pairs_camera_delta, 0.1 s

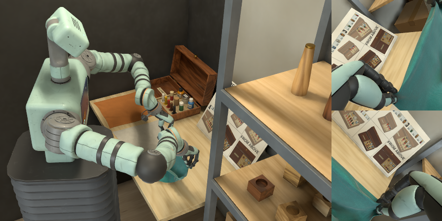R 95 213 1493, -1 81 59, 90 -26 36, 0, tips 12 32 105, 18 40 105, 3 37 105. L -1 96 1651, -7 81 58, -100 -3 -8, 0, tips 12 -32 105, 18 -41 105, 2 -39 105. Base. Camera 1218, 0 -81 -59

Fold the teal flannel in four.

R: position x=+8 y=-32 z=-15 rotation rx=+0.0 ry=+0.4 rz=+0.3 thumb thumb_x=+5 thumb_y=+29 thumb_z=-14 index index_x=-2 index_y=-19 index_z=-10 middle middle_x=+2 middle_y=-8 middle_z=-5 | L: position x=+8 y=-32 z=-14 rotation rx=+0.0 ry=+1.8 rz=+1.3 grip=+1 thumb thumb_x=+5 thumb_y=-28 thumb_z=-14 index index_x=-3 index_y=+18 index_z=-10 middle middle_x=+2 middle_y=+8 middle_z=-5 | base forward=+0 left=+0 turn_left=+0.0
